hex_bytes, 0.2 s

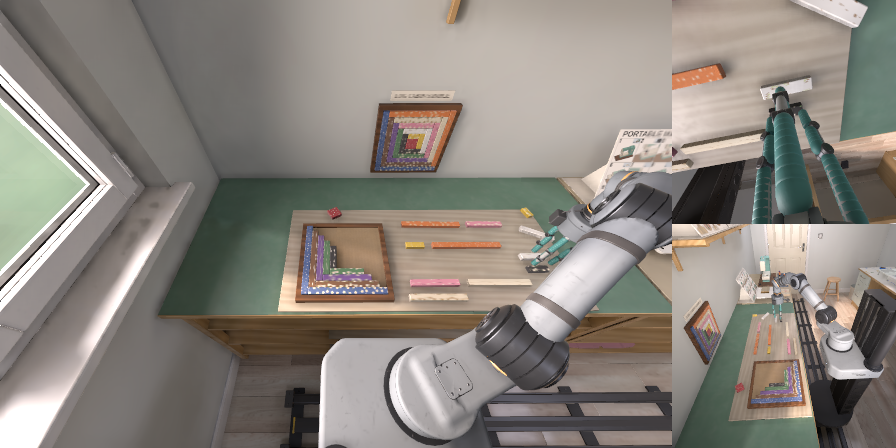R 667 664 408, -2 100 1, 85 1 52, 48. Base. Head 0 50. Camera 1520, 0 77 64, 100 0 0

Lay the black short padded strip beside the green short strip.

7F88008017FC7FF8089F7800800800800800
